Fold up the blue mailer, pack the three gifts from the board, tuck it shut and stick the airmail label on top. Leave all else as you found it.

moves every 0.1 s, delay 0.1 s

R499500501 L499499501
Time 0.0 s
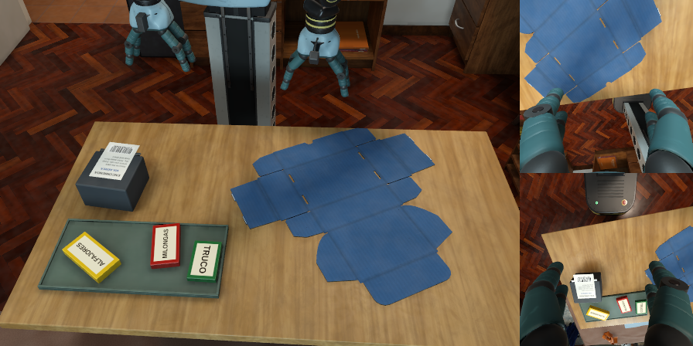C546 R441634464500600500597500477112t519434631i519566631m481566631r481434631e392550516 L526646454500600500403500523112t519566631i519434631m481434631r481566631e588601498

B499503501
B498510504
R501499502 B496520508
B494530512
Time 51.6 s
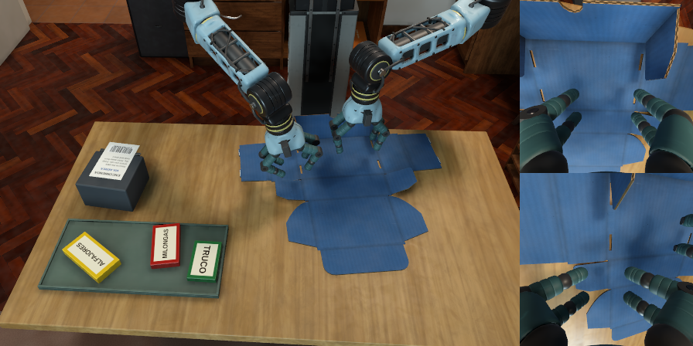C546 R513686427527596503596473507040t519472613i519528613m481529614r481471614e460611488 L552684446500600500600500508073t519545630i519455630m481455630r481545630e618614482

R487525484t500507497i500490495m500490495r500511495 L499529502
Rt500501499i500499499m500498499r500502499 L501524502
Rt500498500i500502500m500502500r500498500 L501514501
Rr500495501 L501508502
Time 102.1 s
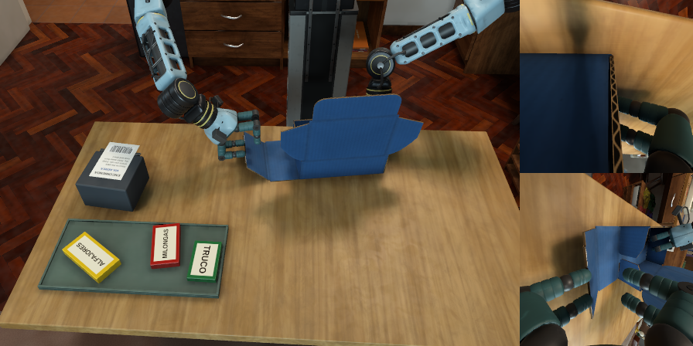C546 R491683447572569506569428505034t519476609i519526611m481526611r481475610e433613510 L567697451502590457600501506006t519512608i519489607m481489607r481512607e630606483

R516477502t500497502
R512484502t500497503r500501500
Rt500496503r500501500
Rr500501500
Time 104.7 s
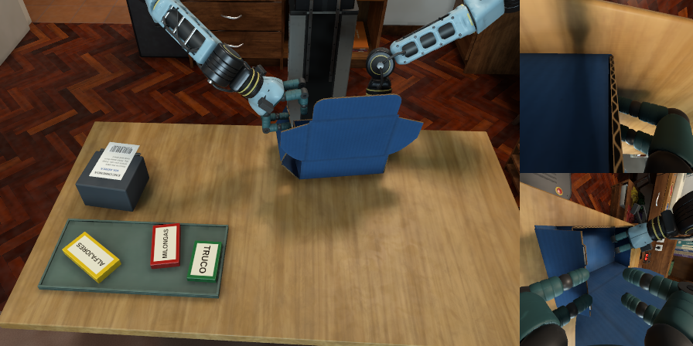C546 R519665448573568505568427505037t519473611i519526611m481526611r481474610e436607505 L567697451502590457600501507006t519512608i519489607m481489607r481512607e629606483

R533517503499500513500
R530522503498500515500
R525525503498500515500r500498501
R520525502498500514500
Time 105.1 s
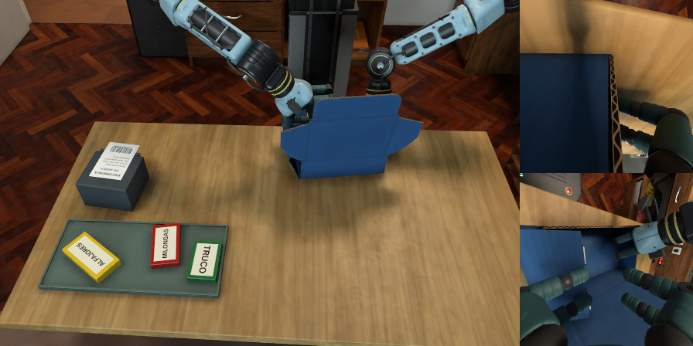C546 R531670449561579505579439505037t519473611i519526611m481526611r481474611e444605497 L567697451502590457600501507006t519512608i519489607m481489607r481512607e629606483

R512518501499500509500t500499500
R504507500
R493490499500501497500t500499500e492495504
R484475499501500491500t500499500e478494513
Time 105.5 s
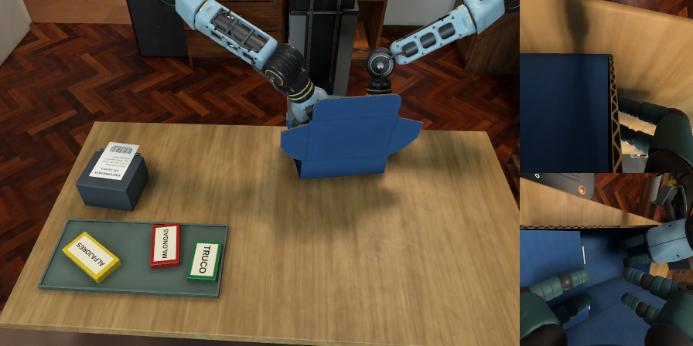C546 R536677449551586504586449506037t519473611i519526611m481526611r481474611e451605492 L567697451502590457600501507006t519512608i519489607m481489607r481512607e629606483

R472467498501500487500t500499500
R463466497502500487500t500500501r500499500
R454476496501500490500t500500501
R448488495t500501500
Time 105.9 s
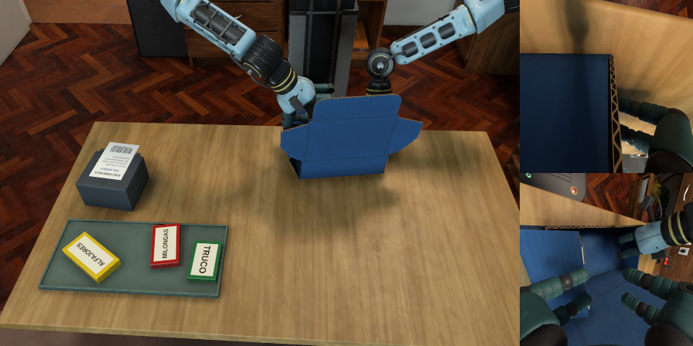C546 R528667449561580504579439505037t519473611i519526611m481526611r481473611e442603498 L567697451502590457600501507006t519512608i519489607m481489607r481512607e629606483

R443497495t500500499e477500524
R442501495e481498521
R443506495r500500499e485498518
R444510495
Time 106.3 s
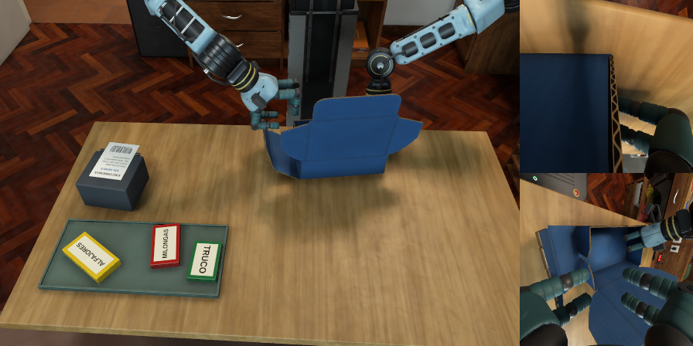C546 R509664448564576504576436505036t519474611i519526611m481526611r481473611e433603507 L567697451502590457600501507006t519512608i519489607m481489607r481512607e629606483

R449513496
R456514497
R472510498
R487506499
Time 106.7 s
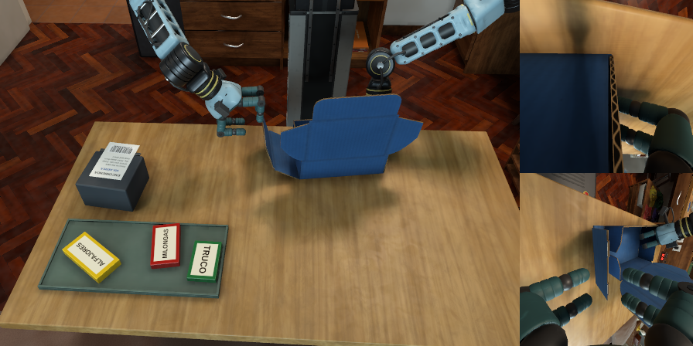C546 R490668446565576504576435505036t519474611i519526611m481526611r481474610e429604513 L567697451502590457600501506006t519512608i519489607m481489607r481512607e629606483

Rr500499501
hold
hold
R504511500
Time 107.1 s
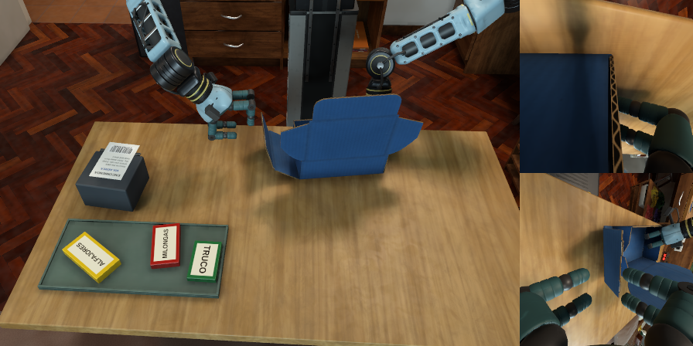C546 R487670446564576504576435505036t519474611i519526611m481526611r481473611e429605513 L567697451502590457600501506006t519512608i519489607m481489607r481512607e629606483

R508524501
R512534502
R515534502t500498501i500502501m500501501r500499501
R522522503500500497500e509509491
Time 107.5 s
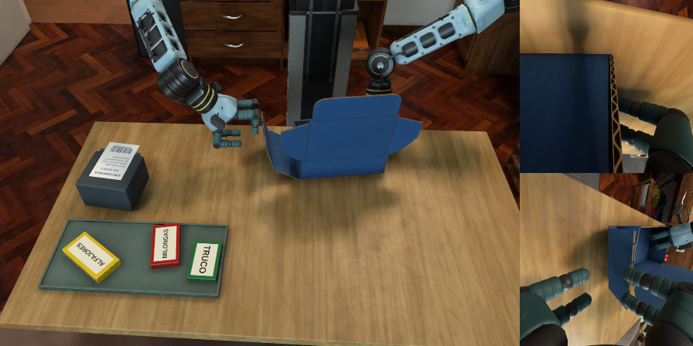C546 R490678447564576505576435505036t519474611i519526611m481527611r481473611e430607512 L567697451502590457600501506006t519512608i519489607m481489607r481512607e629606483

R528507503501500495500
R534494503501500493500t500499501i500501501
R536489503500501494500t500497502i500503502m500503502r500498502
R538489503500500496500i500503503m500503503
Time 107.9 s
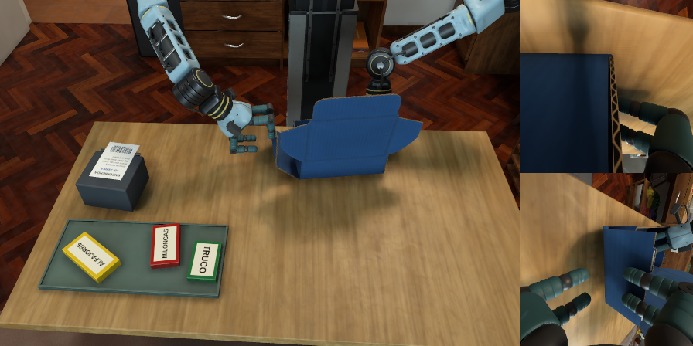C546 R500680447569572505572431505039t519472612i519527612m481527612r481472612e433610509 L567697451502590457600501506006t519512608i519489607m481489607r481512607e629606483

R539491503500500498500t500494505i500508506m500507505r500494505
R539496503i500508506
R537501503t500493506i500510508m500509507r500492507e512502488
R531506503t500493507i500511509m500507507r500493507e512503489
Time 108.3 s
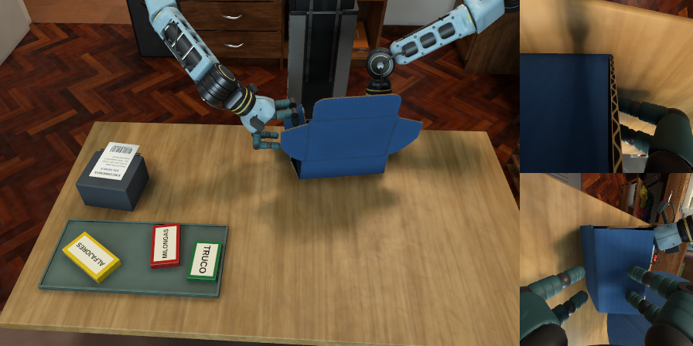C546 R513678448571571505570429505051t519466617i519534617m481533616r481467617e436611506 L567697451502590457600501506006t519512608i519489607m481489607r481512607e629606483

R524508503i500509507e511502490
R516509502500500503500i500507505e509501492
R510508501499500507500i500503503e508496491
R506508501499500512500i500500501
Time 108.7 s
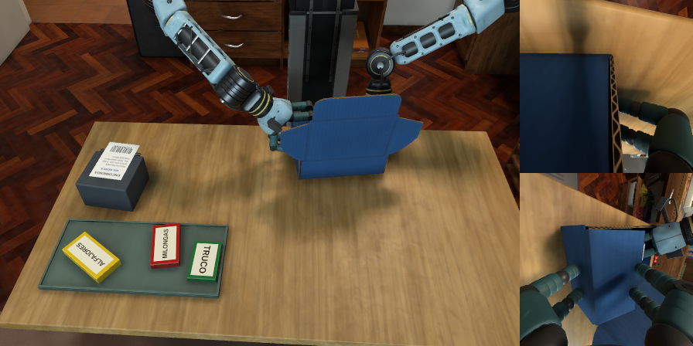C546 R522680449569572505572430505068t519460623i519545625m481540623r481461623e440612502 L567697451502590457600501506006t519512608i519489607m481489607r481512607e629606483

R505508501498500516500i500494495m500497496
R505510501498500519500t500506499i500488500m500492499r500508499
R505511500498500520500i500490500r500509499
R504512500498500520500m500494500r500508498
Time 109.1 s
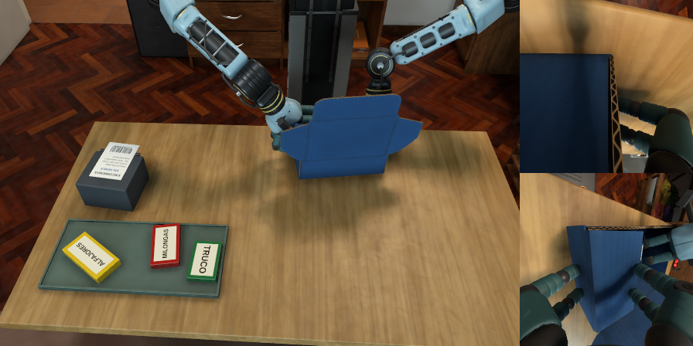C546 R523683449554584504584446506061t519462623i519540624m481536621r481462622e443608498 L567697451502590457600501506006t519512608i519489607m481489607r481512607e629606483

R504513500498500520500
R503515500498500520500e525487483
R503516500497500519500e528489483
R501515501494501517500i500500499
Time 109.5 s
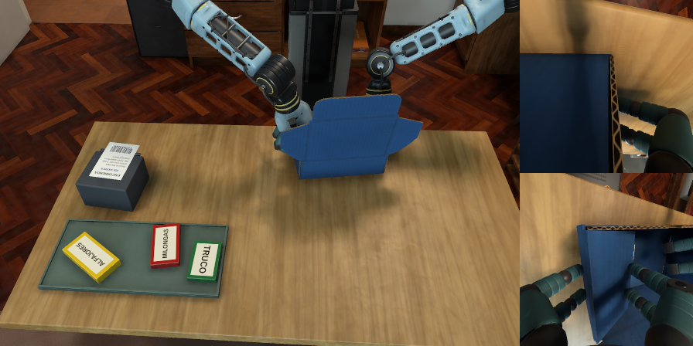C546 R523688449532595502594468506053t519465622i519535625m481532621r481466621e451603492 L567697451502590457600501506006t519512608i519489607m481489607r481512607e629606483

R499514501490501515500
R498512501488501512500t500502499i500499499m500498499r500504500
R498510501488501509500t500503498i500497499m500497499r500504499
R497507500489501506500i500493499m500496499r500505499
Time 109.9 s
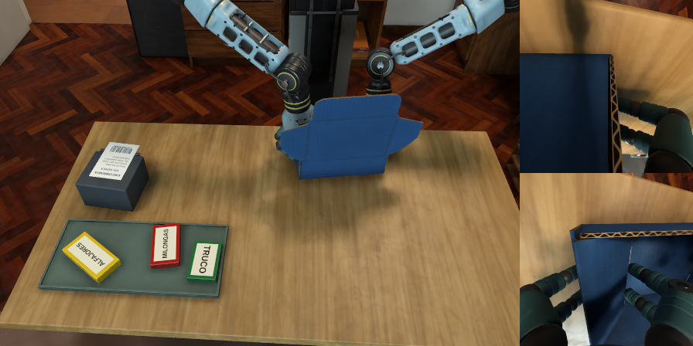C546 R522693449515598491599485508052t519466622i519535624m481531620r481468621e457599488 L567697451502590457600501507006t519512608i519489607m481489607r481512607e629606483

R497506500489501505500i500494498m500497498r500504498
R497506500489501505500t500501499m500497498r500504498
R497506500488501505500t500502498i500497498m500497498r500504498
R497505500487501504500i500497497m500497498r500504497
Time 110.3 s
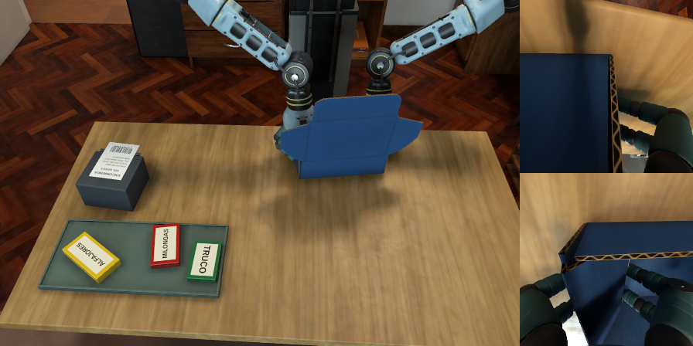C546 R521695448508597477599493508044t519469620i519529622m481528618r481472619e459598487 L567697451502590457600501507006t519512608i519489607m481489607r481512607e629606483

R496504500487501503500t500502498m500497498
R496503500489501502500t500502498i500498497m500497498r500503498
R495502500491501502500t500502498i500499497m500496497r500502498
R495502500493501501500t500499499i500503498m500500498r500498499
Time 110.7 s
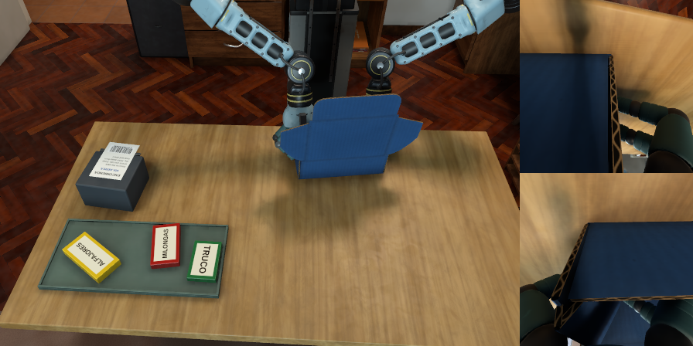C546 R520696448505593463600498507039t519471617i519526619m481528617r481475617e459599487 L567697451502590457600501507006t519512608i519489607m481489607r481512607e629606483

R494501500494501501500t500499499m500499498r500498499
R493501500495500500500t500500498i500501498m500498497r500499498
R494501499496500500500t500502498i500498498m500495497r500502498
R495501499t500503498i500495498m500493497r500504498
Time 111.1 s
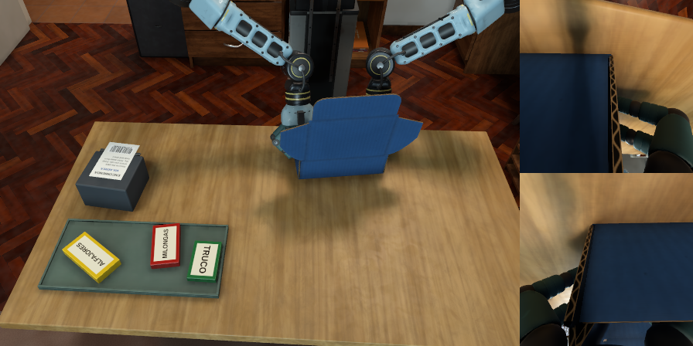C546 R519696448504590456600499507043t519471615i519530617m481529616r481474615e458600488 L567697451502590457600501507006t519512608i519489608m481488607r481511607e629606483

Rt500504498i500493497m500492496r500505497
Rt500504498i500492497m500491496r500505497
Rt500504497i500491495m500491495r500505496
Rt500505495i500487491m500489493r500505495
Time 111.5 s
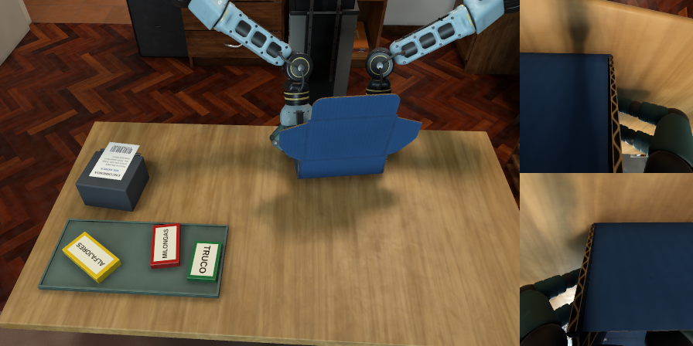C546 R518696448504589455600499507036t519476613i519528616m481526614r481479612e457601488 L567697451502590457600501507007t519512608i519489608m481488607r481511607e629606483

Rm500489493r500505496 L501506500
Rt500503497i500488492r500504496
Rr500505497
Ri500488493m500491495
Rt500502499i500488492m500490494r500506496
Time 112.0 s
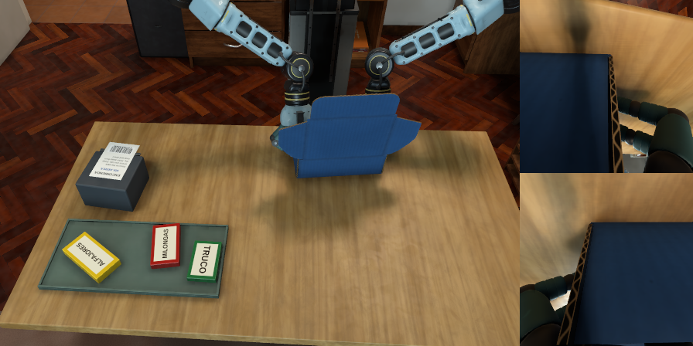C546 R518696448503589455600500507029t519480609i519525613m481523611r481481609e458601488 L566697451502590457600501507007t519511607i519488608m481488607r481511607e629606483

Ri500487492r500507496 Lm500501499
Rt500503499i500486492m500489494
Ri500486491r500508496
Rt500503498i500485490m500489494r500509495
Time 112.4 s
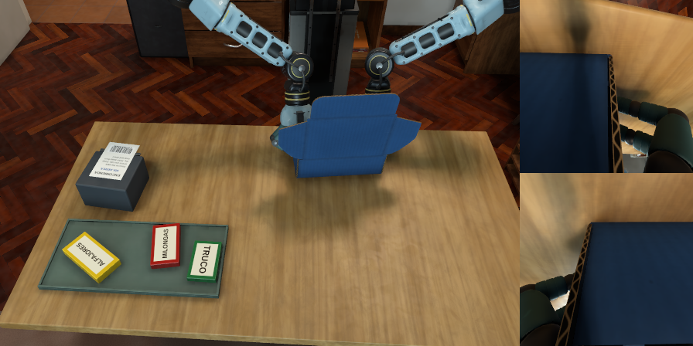C546 R518696448503589455600500506028t519480608i519525613m481522610r481481609e458601488 L566697451502590457600501507007t519511607i519488608m481487607r481511607e629606483

Rt500504498m500488494
Ri500484489m500488493r500510494
Rt500504498i500483489m500487493
Rt500505497i500483488m500487492r500511493
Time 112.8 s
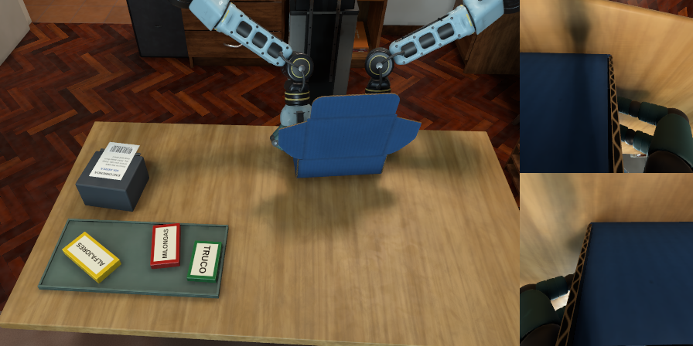C546 R518696448503589455600500506027t519481608i519524613m481521610r481481609e458601488 L566697451502590457600501507007t519511607i519488608m481487607r481511607e629606483

Ri500482488
Ri500482487m500486491r500512492
Rt500506497i500481487r500513492
Rt500506496i500481486m500485490r500513491
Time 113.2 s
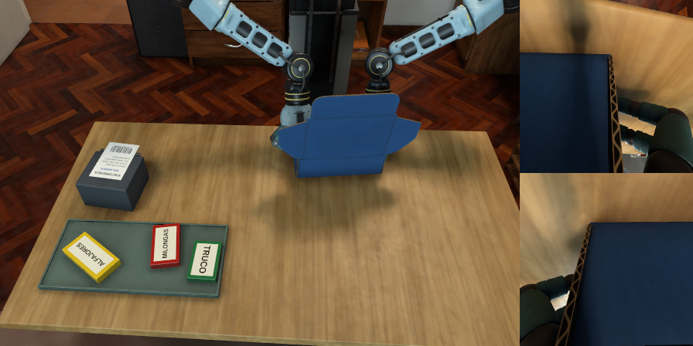C546 R518696448503589455600500506026t519481608i519524613m481520609r481481608e458601488 L566697451502590457600501507007t519511607i519488608m481487607r481511607e629606483

Ri500480485r500514491
Rt500506496
hold
Rm500486492
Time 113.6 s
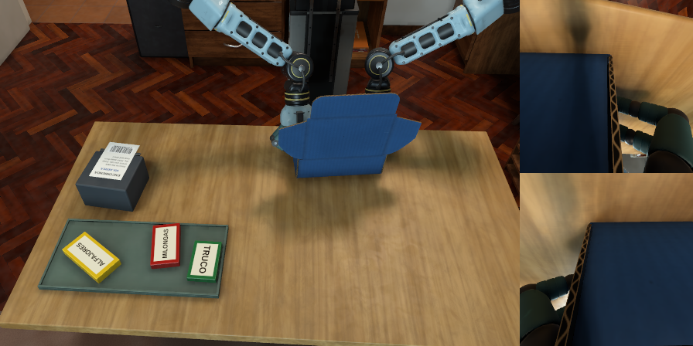C546 R518696448503589455600500506026t519481608i519523613m481519609r481482608e458601488 L566697451502590457600501507007t519511607i519488608m481487607r481511607e629606483

hold
Rm500487492
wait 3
R498499501
hold
R498500501501499500500
R499500501
R499499501502499500500i500481486m500488493r500513491
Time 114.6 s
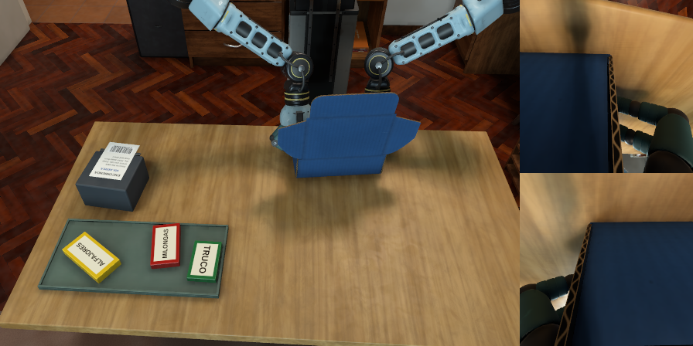C546 R518696448502589455600500506026t519481608i519523613m481519609r481482608e458601488 L566697451502590457600501507007t519511607i519488608m481487607r481511607e629606483

Rt500505498i500483488m500490495r500511493
R499499501502499500500t500503499i500487492m500494497r500508495
R500499502502499499500t500501500i500496498m500500499r500503499
R500499502503499499500i500500499m500501501r500501501
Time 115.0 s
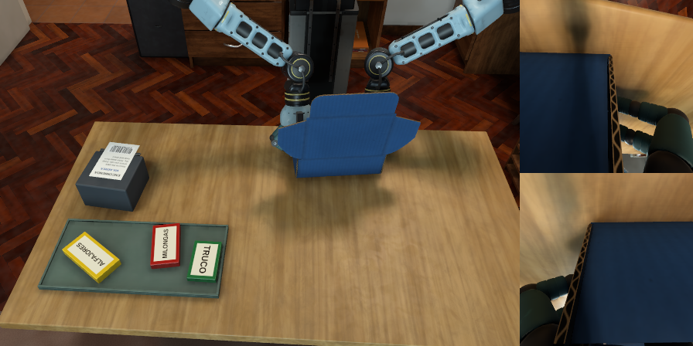C546 R518696448502590456600501505025t519481608i519522613m481517608r481482608e458601487 L566697451502590457600501507007t519511607i519488608m481487607r481511607e629606483

R500499502505499500500t500499499i500502501m500503500r500499500
R500500502509499500500t500499499i500501501m500502500
R501500502513500501500i500500501r500499499
R501501501517500501500
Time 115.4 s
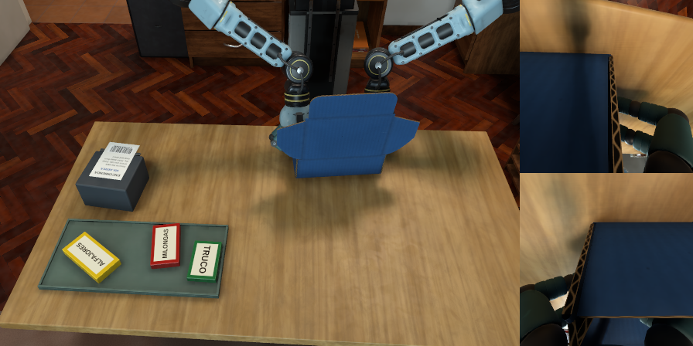C546 R518696449502593463600500506031t519480608i519527615m481520609r481480609e458600487 L566697451502590457600501507007t519511607i519488608m481487607r481511607e629606483

R501501501519500501500i500498500
R501502501520500501500
R501502501521500501500i500497500m500500501r500501500
R501502501519500501500
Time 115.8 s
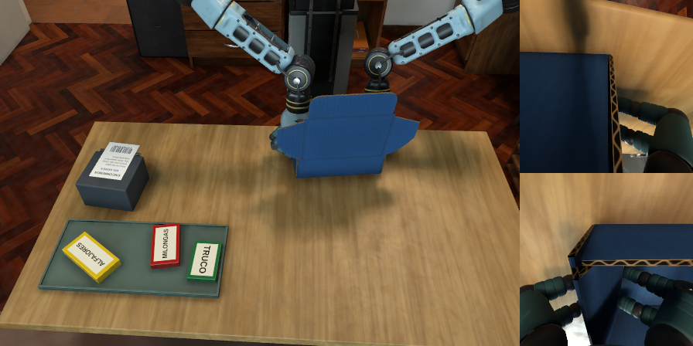C546 R518697449501599485600500506031t519480608i519526615m481520608r481480608e461599486 L566697451502590457600501507007t519511607i519488608m481487607r481511607e629606483

R501501501514500501500
R501501501
Rm500500501
Ri500500499
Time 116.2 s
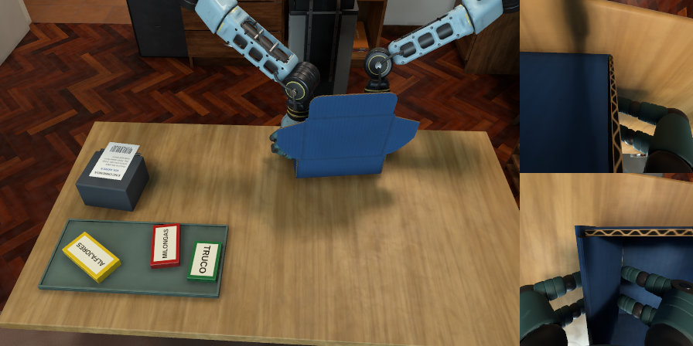C546 R518697450500600500600500506029t519479608i519525615m481520609r481480608e464602485 L566697451502590457600501507007t519511607i519488608m481487607r481511607e629606483

hold
Rt500499501i500501495r500500501
R500502500i500497494
R498503500i500496495
R497504500i500494497
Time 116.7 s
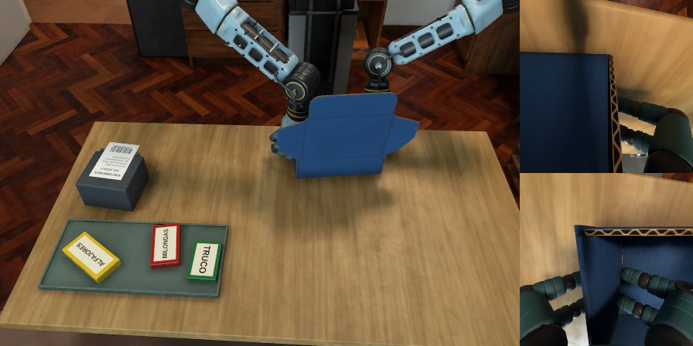C546 R518697450500600500600499506029t519479609i519524611m481521609r481479609e464602485 L566697451502590457600501507007t519511607i519488608m481487607r481511607e629606483

R497504500i500494499
R496503500t500502499i500496498m500497499r500504498
Rt500507496i500489493m500489494r500511493
R496501500t500512492i500483487m500483488r500517487
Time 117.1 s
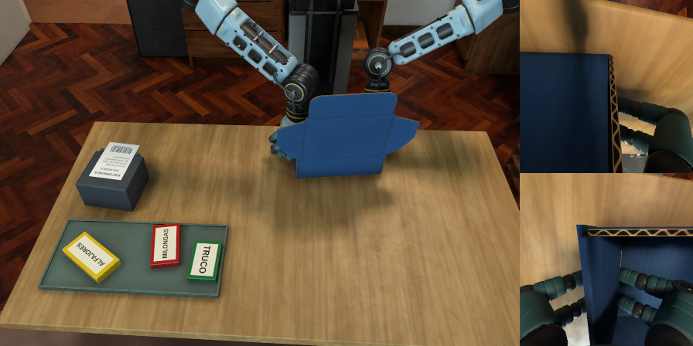C546 R517698450500600501600499506025t519479608i519520609m481520609r481481609e464602485 L566697451502590457600501507007t519511607i519488608m481487607r481511607e628606483

Rt500511492i500482486m500482486r500517487
R497499500t500508494i500485489m500485489r500514490
Ri500489492m500488491r500510495
Ri500492495m500491494r500507498
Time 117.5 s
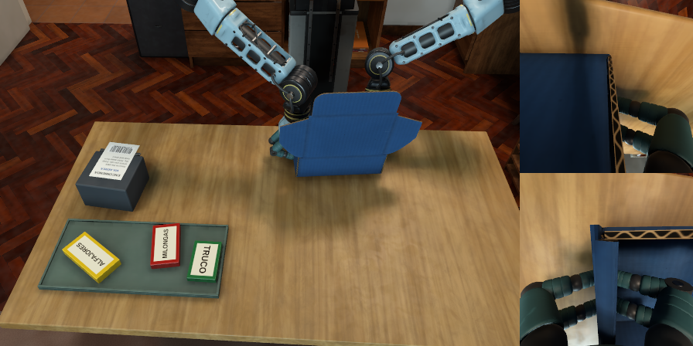C546 R516698450500600501600500505007t519488606i519511605m481511605r481489602e463602486 L566697451502590457600501506007t519511607i519488608m481487607r481511607e629606483

hold
Ri500493494m500492493
hold
hold
Rr500507498
hold
hold
hold
hold
Rt500504494r500506498
Rm500491491
Rr500506499
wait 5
Rr500506499
hold
Rt500504493
hold
Rr500505500
hold
hold
hold
Rt500505493
hold
R501500501t500504493i500494494m500492492r500504501
R501502501t500503494i500496496m500494493r500502502
R501505501t500502495i500497497m500495495r500501504
